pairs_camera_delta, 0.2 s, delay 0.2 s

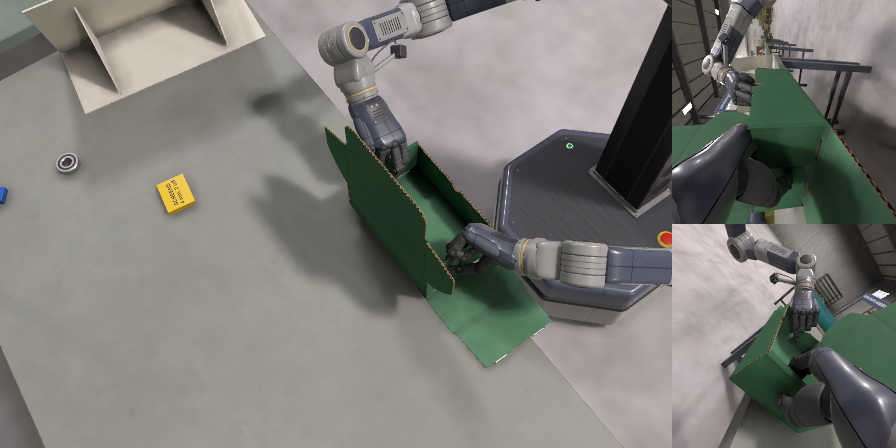R 95 -109 1337, 4 69 72, 54 59 -60, 3, tips 16 47 122, 23 65 123, 6 65 124, -10 42 56, -22 42 51. L 199 75 1251, -66 53 52, 46 84 -28, 0, tips 14 -43 122, 16 -54 126, 6 -46 63, -10 -43 56, -22 -42 51. Base. Camera 1989, -8 -46 -88

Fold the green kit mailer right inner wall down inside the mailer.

R: position x=+2 y=+5 z=+0 rotation rx=+8.8 ry=-4.1 rz=+3.4 grip=-3 thumb thumb_x=+5 thumb_y=+34 thumb_z=-22 index index_x=-1 index_y=-15 index_z=-5 middle middle_x=-1 middle_y=-17 middle_z=-8 ring ring_x=-1 ring_y=+0 ring_z=+0 little little_x=+1 little_y=-1 little_z=+1 | L: position x=-2 y=+9 z=+14 rotation rx=-0.1 ry=+0.5 rz=+0.3 thumb thumb_x=+5 thumb_y=-24 thumb_z=-12 index index_x=+7 index_y=+33 index_z=-17 middle middle_x=+0 middle_y=+1 middle_z=+0 ring ring_x=+0 ring_y=+0 ring_z=+0 little little_x=+1 little_y=+1 little_z=+1 | base forward=+0 left=+0 turn_left=+0.0
